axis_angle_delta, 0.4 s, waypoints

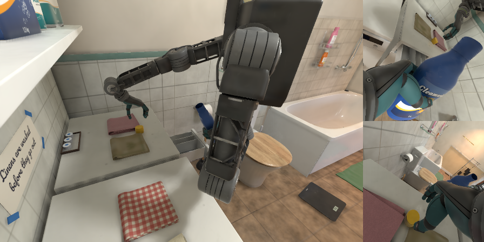R 550 -55 963, 1 -1 -100, -74 -67 0, 65, tips 15 7 124, 21 87 126, 4 87 125, -13 87 122. L 138 -138 935, 40 -89 -23, -73 -46 50, 53, tips 15 -13 124, 20 -81 125, 3 -81 125, -13 -82 121. Base. Camera 66 667 1439, 25 -82 -52, -95 -30 3

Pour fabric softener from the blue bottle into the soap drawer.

right position: 0.0 0.0 0.0; gripper: 6.5; thumb: 0.0 0.0 0.1; index: 0.0 0.0 0.0; middle: 0.0 0.0 0.0; ring: 0.0 0.0 0.0
left position: 0.2 -0.1 0.2; rotation: -0.70 0.71 -0.10 0.2; gripper: 3.8; thumb: 0.6 -3.4 -0.8; index: 0.0 1.9 -0.3; middle: 0.1 1.1 -0.2; ring: 0.0 0.5 -0.1
base: 0.0 0.0 0.0
